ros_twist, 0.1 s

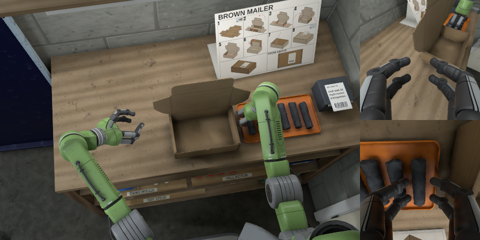R 595 -201 864, 8 0 -100, -1 100 0, 36, tips 18 -26 147, 18 26 147, -18 26 147, -18 -26 147. L 589 240 1008, 41 -70 -58, -86 -50 0, 35, tips 18 25 147, 18 -25 147, -18 -25 147, -18 26 146. Base. Camera 104 146 2204, 37 -5 -93, -15 -99 -1

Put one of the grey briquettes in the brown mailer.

right_twist: {linear: {x: -0.003, y: 0.001, z: -0.057}, angular: {x: 0.00, y: 0.00, z: 0.00}}
right_gripper: {position: 0.037}
right_thumb: {thumb_x: 0.000, thumb_y: 0.000, thumb_z: 0.000}
right_index: {index_x: 0.000, index_y: 0.000, index_z: 0.000}
right_middle: {middle_x: 0.000, middle_y: 0.000, middle_z: 0.000}
right_ring: {ring_x: 0.000, ring_y: 0.000, ring_z: 0.000}
left_twist: {linear: {x: 0.001, y: 0.004, z: -0.004}, angular: {x: 0.00, y: 0.01, z: 0.05}}
left_gripper: {position: 0.034}
left_thumb: {thumb_x: 0.000, thumb_y: 0.000, thumb_z: 0.000}
left_index: {index_x: 0.000, index_y: 0.000, index_z: 0.000}
left_middle: {middle_x: 0.000, middle_y: 0.000, middle_z: 0.000}
left_ring: {ring_x: 0.000, ring_y: 0.000, ring_z: 0.000}
cmd_vel: {linear: {x: 0.000, y: 0.000}, angular: {z: 0.00}}
